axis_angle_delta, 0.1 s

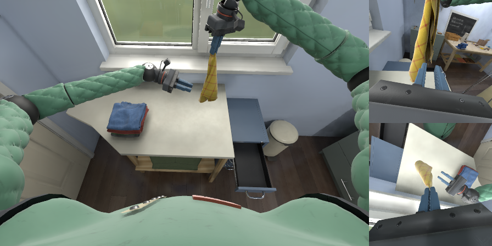R 711 -116 1259, -5 16 -99, -54 83 17, 2. L 693 -25 1074, -25 -94 -23, -97 26 0, 20. Base. Head 0 57. Camera 137 1 1637, 53 0 -85, 0 -100 0

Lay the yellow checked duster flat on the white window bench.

right position: 0.0 -0.1 0.1; rotation: 0.59 -0.49 0.64 0.1; gripper: 0.0
left position: -1.9 -3.5 -0.9; rotation: 0.00 0.01 1.00 5.5; gripper: 2.0
base: 0.0 0.0 0.0
head: 0.1 0.0
